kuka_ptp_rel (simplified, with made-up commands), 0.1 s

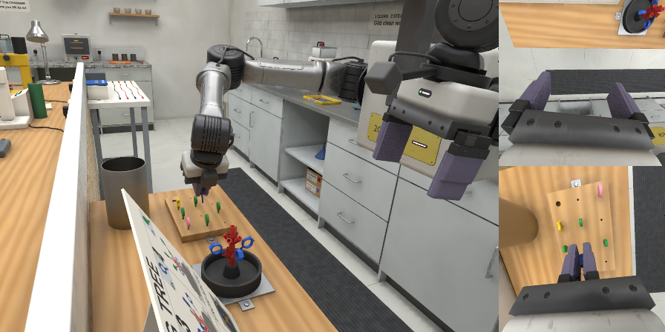R joints 97 25 -110 97 -95 98 162, 522 -160 951, 0 -46 -89, -100 0 0, 8. L joints 101 68 -73 128 -75 101 54, 388 296 1159, 16 -7 -99, -16 -99 4, 94. Torso joints 317. Camera 728 566 1306, -39 -85 -37, -92 40 4

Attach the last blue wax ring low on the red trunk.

R: PTP_REL {A1 -1.08, A2 -1.58, A3 2.11, A4 -1.17, A5 0.86, A6 -2.09, A7 0.62}
R: GRIP(5.6)
